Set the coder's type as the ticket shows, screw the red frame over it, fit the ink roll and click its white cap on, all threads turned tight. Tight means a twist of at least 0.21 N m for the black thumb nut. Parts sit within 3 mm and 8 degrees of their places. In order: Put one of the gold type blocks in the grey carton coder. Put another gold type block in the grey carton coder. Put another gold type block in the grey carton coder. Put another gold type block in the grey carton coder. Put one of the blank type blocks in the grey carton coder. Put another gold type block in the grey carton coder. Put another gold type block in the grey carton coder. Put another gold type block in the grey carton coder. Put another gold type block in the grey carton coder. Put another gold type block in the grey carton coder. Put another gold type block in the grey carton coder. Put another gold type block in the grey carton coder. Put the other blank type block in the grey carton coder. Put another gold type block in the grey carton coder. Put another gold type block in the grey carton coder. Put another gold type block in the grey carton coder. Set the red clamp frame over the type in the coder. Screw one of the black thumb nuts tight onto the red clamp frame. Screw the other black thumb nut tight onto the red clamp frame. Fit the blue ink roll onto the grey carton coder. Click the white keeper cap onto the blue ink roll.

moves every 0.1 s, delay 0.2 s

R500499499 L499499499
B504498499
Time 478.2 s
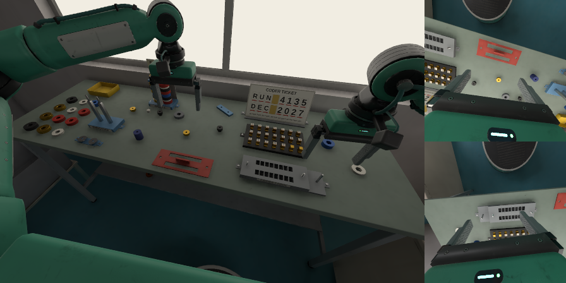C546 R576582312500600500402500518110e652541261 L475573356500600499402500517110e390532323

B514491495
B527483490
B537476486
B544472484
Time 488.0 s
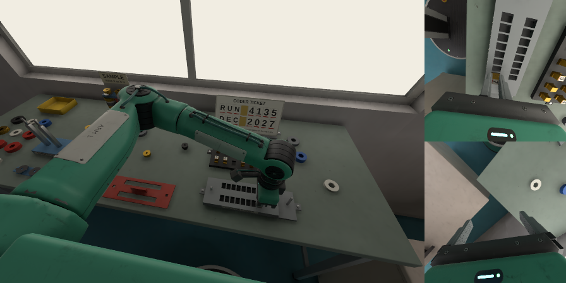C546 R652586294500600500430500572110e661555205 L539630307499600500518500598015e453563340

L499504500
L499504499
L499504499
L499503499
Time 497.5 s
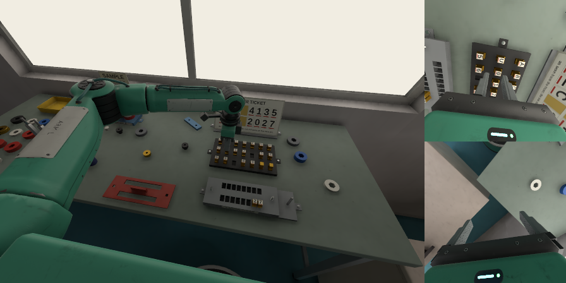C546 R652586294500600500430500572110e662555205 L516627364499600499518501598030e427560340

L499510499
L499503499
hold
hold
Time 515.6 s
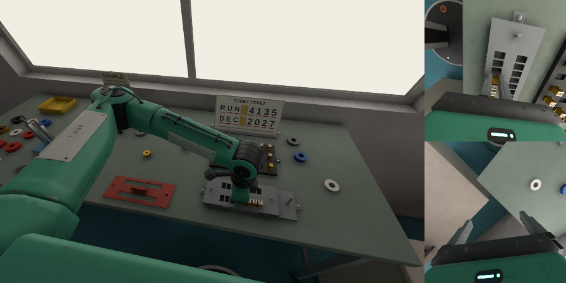C546 R652585294500600500430500572110e662555205 L521634310499600500518500598017e436564341

L499493500
L499481501
L499476506
L500480516
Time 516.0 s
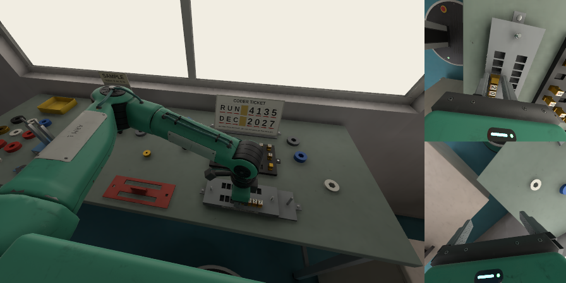C546 R652585294500600500430500572110e661555205 L521634310499600500518500598030e436563341

L501487530e494488500
L503494544
L503498552
L503499554
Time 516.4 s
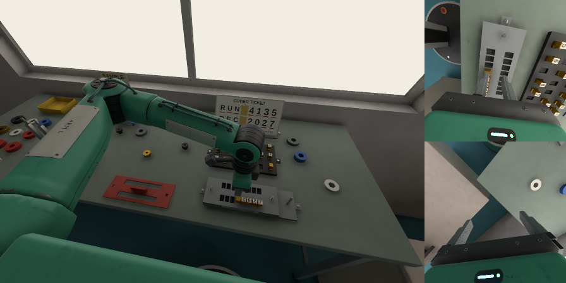C546 R652585294500600500430500572110e662555205 L522625318499600500518500598030e434558341

L503499555
L504499555
L504499554e511498501
L503499554
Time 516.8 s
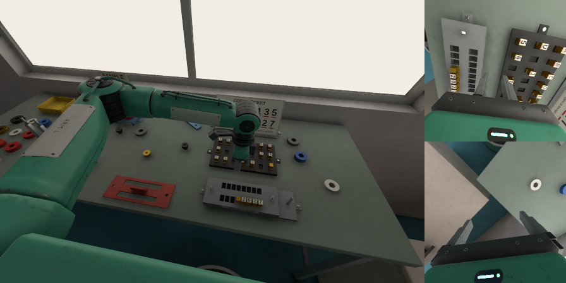C546 R652585294500600500430500572110e662555205 L524624341499600499518501598030e432558340

L503499552
L503501546
L502506535
L501515522
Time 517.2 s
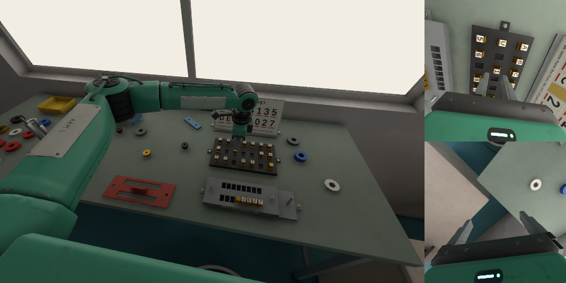C546 R652585294500600500430500572110e661555205 L526624365499600499518501598030e437558341

L500521510
L499521502e505511499
L499515499e503507499
L499507499e502503499
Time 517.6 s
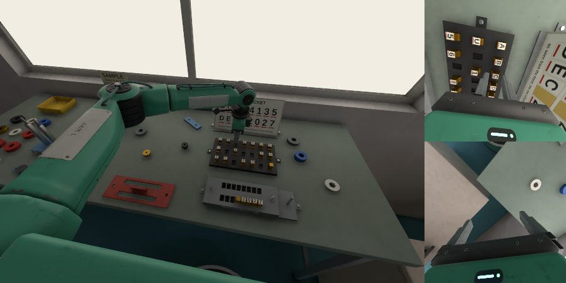C546 R652585294500600500430500572110e661555205 L526630376499600499518501598030e442562340

hold
hold
hold
L499499498
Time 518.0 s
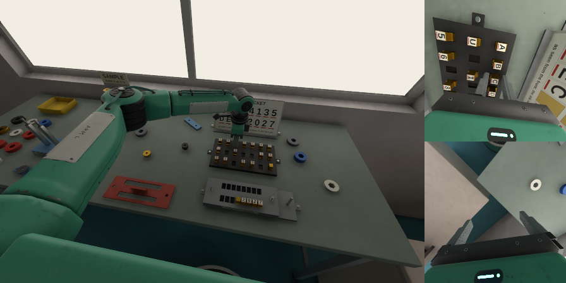C546 R652586294500600500430500572110e661555205 L526635376499600500518501598030e442565340

L499499498501500500479
hold
hold
hold
L499497499
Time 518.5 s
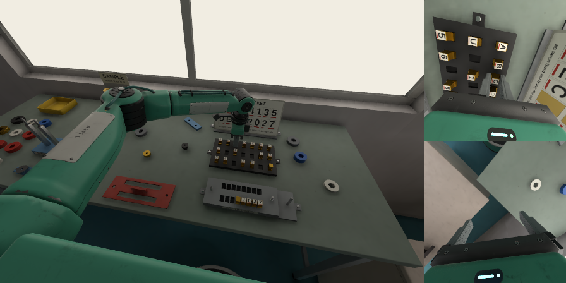C546 R652586294500600500430500572110e661555205 L526635376499600500518500598016e442564340

L499486499500500500494
L499474498
L497471491
L495475481
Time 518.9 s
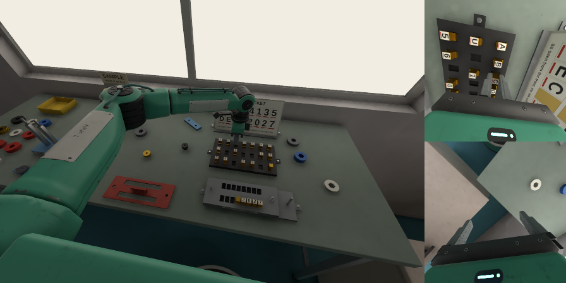C546 R652586294500600500430500572110e661555205 L527631376499600500518500598015e442563340

L494484468e486490500
L492493455e484493500
L490497448e483496499
L490498446e485498499
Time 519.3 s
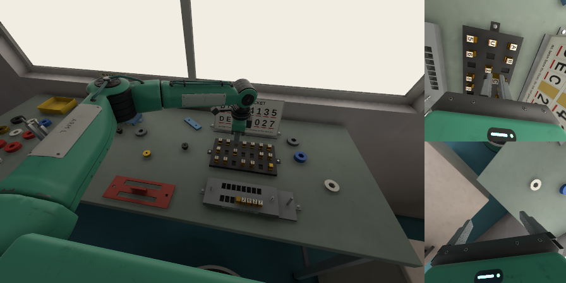C546 R652585294500600500430500572110e661555205 L525622366499600501518499598015e437557341

L490498445e489500499
L490498445e491500499
L491498445e495500500
Re500497501 L491498446499500500500e498499500
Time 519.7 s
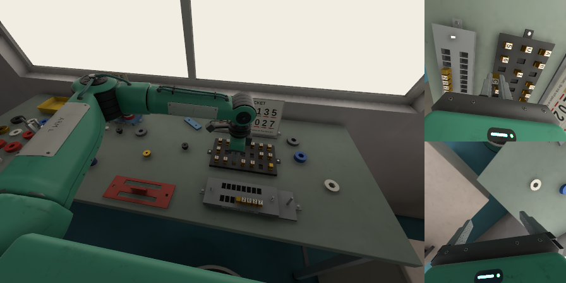C546 R652585294500600500430500572110e662555205 L521621342499600501518499598015e430556340

L490498448e500498500
L491501451e502502501
L495506463e505505501
L498513476499500500500
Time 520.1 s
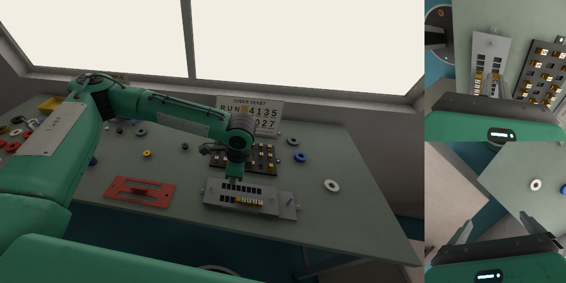C546 R652586294500600500430500572110e662555205 L517621320499600501518499598015e428555340

L500518488
L501517495
L500511498
hold
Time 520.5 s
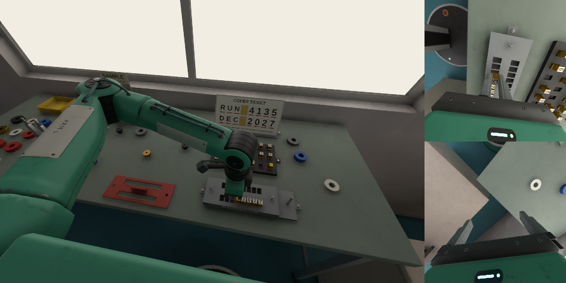C546 R652585294500600500430500572110e661555205 L517627311499600500518500598015e430558340

hold
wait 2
L499500499
L500502500
L500503500
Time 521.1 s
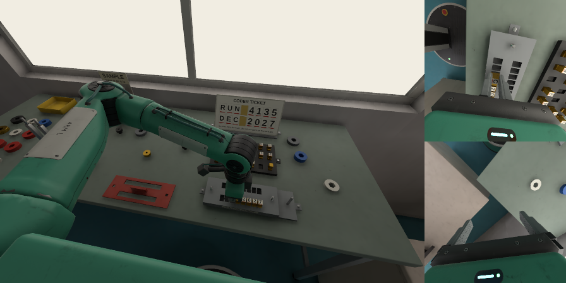C546 R652585294500600500430500572110e662555205 L517629311499600500518500598015e431560340

L499503499
L499503499
L499504499
L499504499
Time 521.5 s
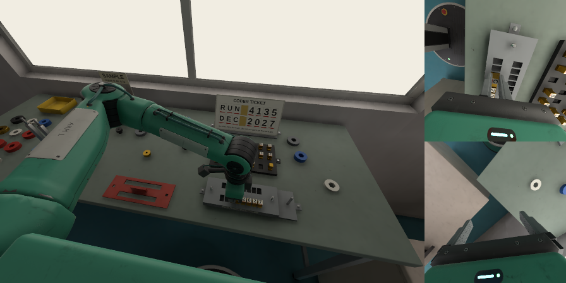C546 R652585294500600500430500572110e662555205 L517631311499600500518500598015e431561340

L499504499
L499503499
L499503499
hold
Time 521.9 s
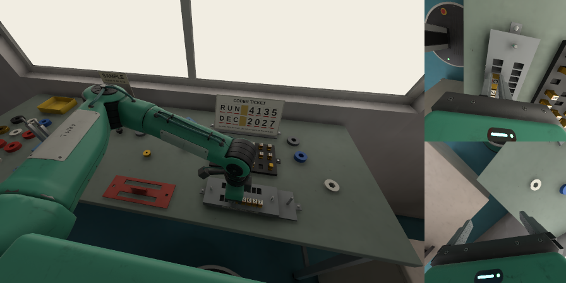C546 R652585294500600500430500572110e662555205 L517633311499600500518500598015e431562340

hold
hold
L499499499500500500515
hold
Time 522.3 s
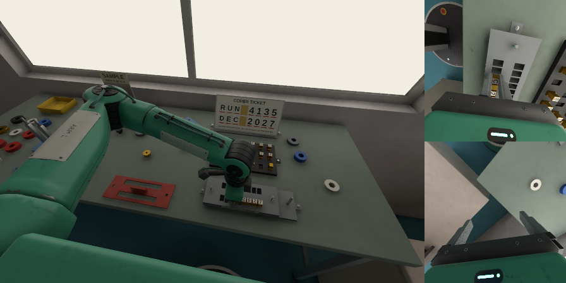C546 R652585294500600500430500572110e662555205 L517634311499600500518500598015e432563340

hold
hold
L499493500
L499481501
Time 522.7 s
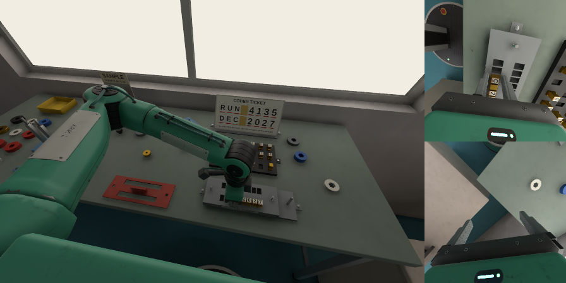C546 R652585294500600500430500572110e662555205 L517634311499600500518500598030e432563340

L502476506
L506480515
L511488528
L517494541e507494501
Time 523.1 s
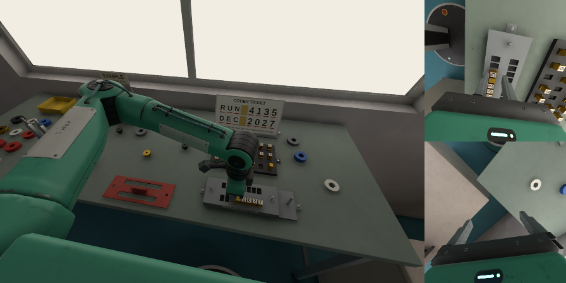C546 R652585294500600500430500572110e662555205 L518626313499600500518500598030e431560341

L520498549e512495501
L521499551
L522499550
L522499550
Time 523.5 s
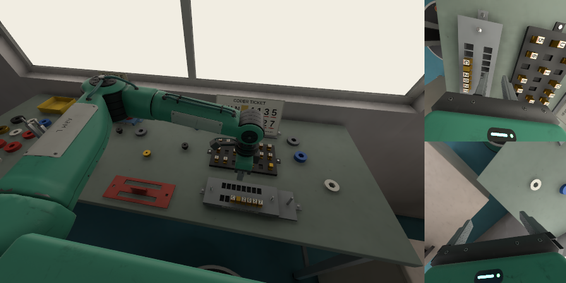C546 R652585294500600500430500572110e662555205 L526624332499600499518501598030e434557341

L521499551
L521499551e530501499
L520500548
L519500543
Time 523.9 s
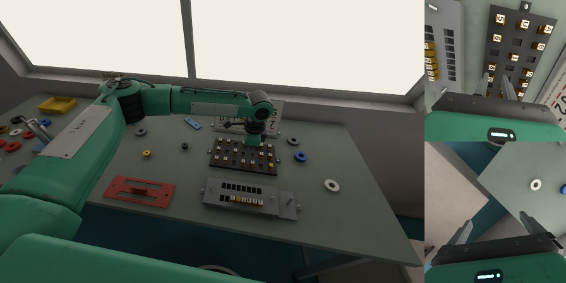C546 R652585294500600500430500572110e661555205 L536624354499600499518501598030e443558341

L514506533
L508515520
L503521509
L500522503
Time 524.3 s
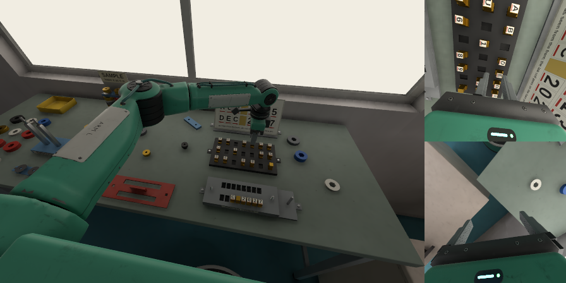C546 R652585294500600500430500572110e661555205 L543625371499600499518501598030e456559339

L499516500
L499507499
Le503498499
hold
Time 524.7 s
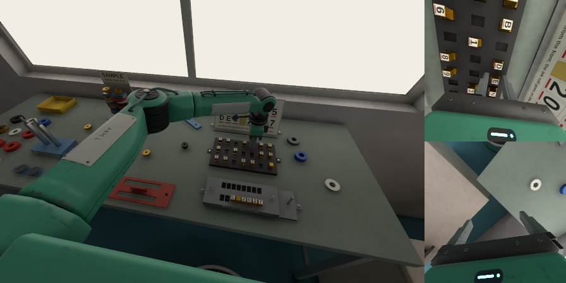C546 R652584294500600500430500572110e661555205 L544633373499600499518501598030e458565338

hold
L499499499
L500498500500500500479
hold
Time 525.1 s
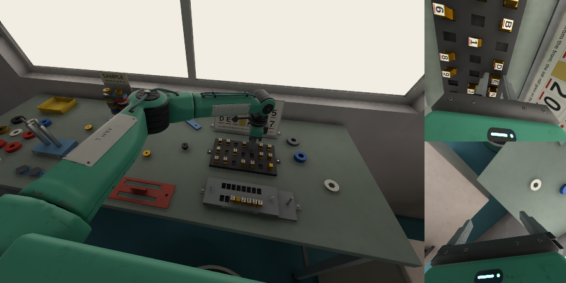C546 R652586294500600500430500572110e661555205 L544635373499600500518500598030e459565338

hold
hold
L498497499501500499494
L499485499
L498473498500500500500
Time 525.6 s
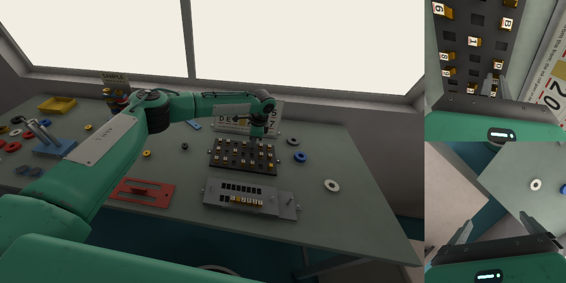C546 R652586294500600500430500572110e661555205 L544634373499600500518501598015e459565338

L495471491
L490476481
L482485469e477488504
L476493458
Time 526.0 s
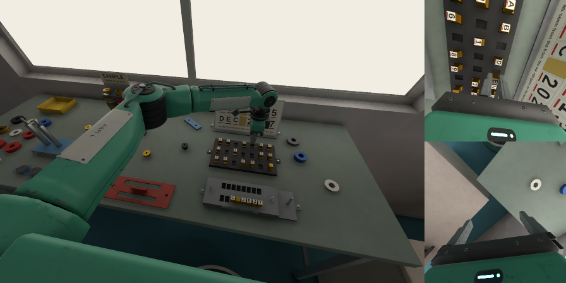C546 R652586294500600500430500572110e661555205 L543626371500600500518500598015e456561339

L473497452
L473497450
L472498449e473498500
L472499449e476496499
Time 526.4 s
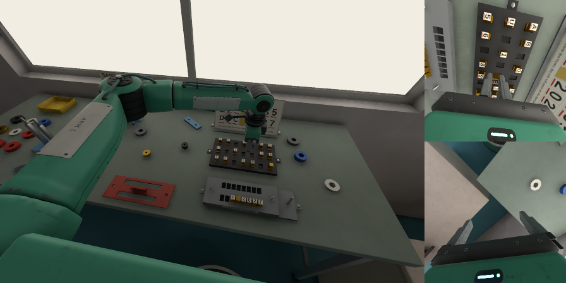C546 R652585294500600500430500572110e661555205 L535621355500600501518499598015e443556341

L472499449e477498499
L472498449e480499498
L473498451e484498498
L475500454
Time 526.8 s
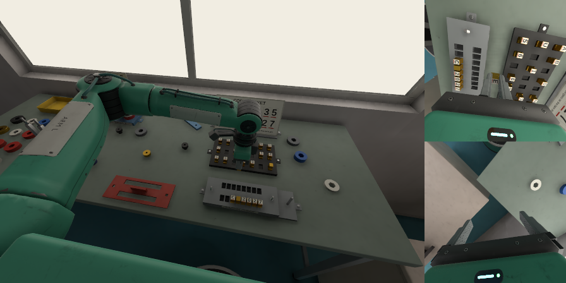C546 R652586294500600500430500572110e661555205 L523622333499600501518499598015e431556340

L482505465
L489513476
L496518487
L501519495
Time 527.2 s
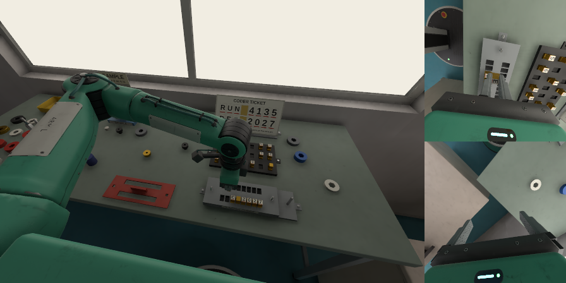C546 R652585294500600500430500572110e662555205 L513622315499600501518499598015e425555340

L501512498
hold
hold
hold
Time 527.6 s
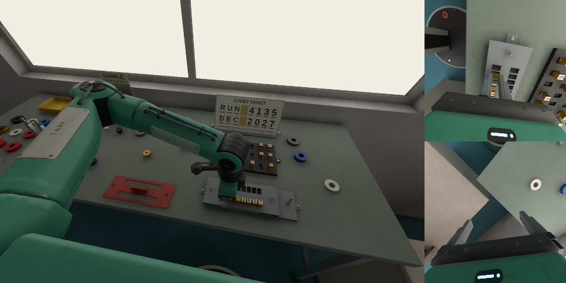C546 R652585294500600500430500572110e662555205 L513629312499600500518500598015e426560340

hold
L499501500
L499502500
L499503499
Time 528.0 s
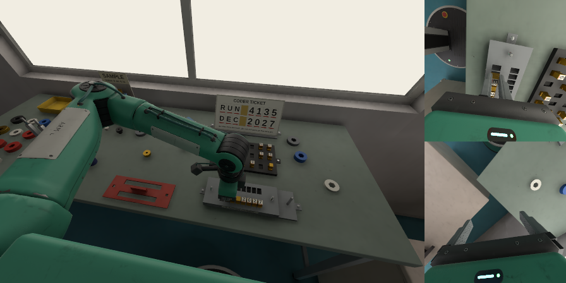C546 R652585294500600500430500572110e662555205 L513629312499600500518500598015e426560340

L499503499
L499503499
L499504500
L499504500
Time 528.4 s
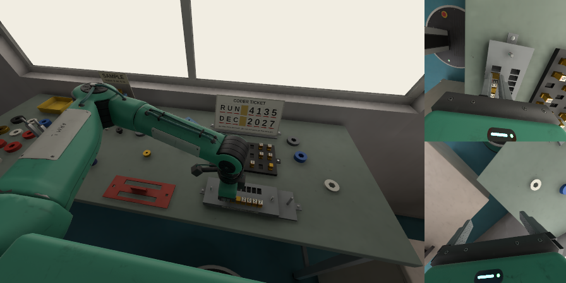C546 R652585294500600500430500572110e662555205 L513631312499600500518500598015e426561340

L499504499
L499504499
L499503499
L499501499
